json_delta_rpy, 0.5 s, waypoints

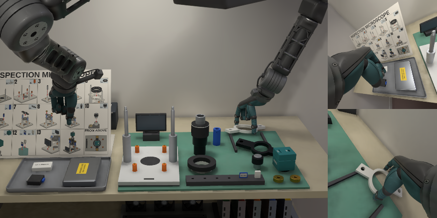R 163 -421 22, -3 12 -99, 94 -34 -7, 56, tips 15 -2 125, 15 96 126, 6 44 69, -10 40 61. L 375 231 199, 0 0 -100, -90 43 0, 0, tips 21 -44 80, 17 -48 125, 6 -43 75, -10 -40 66. Base. Camera -635 1030 701, 59 -72 -35, -77 -63 -1

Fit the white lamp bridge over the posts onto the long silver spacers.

{"right": {"position": {"x": 14.1, "y": 30.6, "z": 45.1}, "rotation": {"roll": -0.1, "pitch": -0.6, "yaw": 12.0}, "grip": 0.43, "thumb": {"thumb_x": 0.7, "thumb_y": 18.3, "thumb_z": 1.0}, "index": {"index_x": 0.6, "index_y": -17.9, "index_z": 1.1}, "middle": {"middle_x": 0.0, "middle_y": 0.0, "middle_z": -4.8}, "ring": {"ring_x": 0.0, "ring_y": 1.0, "ring_z": -3.0}}, "left": {"position": {"x": 0.0, "y": -0.3, "z": 0.0}, "rotation": {"roll": -0.1, "pitch": 0.0, "yaw": 0.0}, "thumb": {"thumb_x": 0.0, "thumb_y": -0.1, "thumb_z": -0.2}, "index": {"index_x": 0.0, "index_y": 0.1, "index_z": 0.3}, "middle": {"middle_x": 0.0, "middle_y": 0.0, "middle_z": -0.1}, "ring": {"ring_x": 0.0, "ring_y": 0.0, "ring_z": -0.1}}}
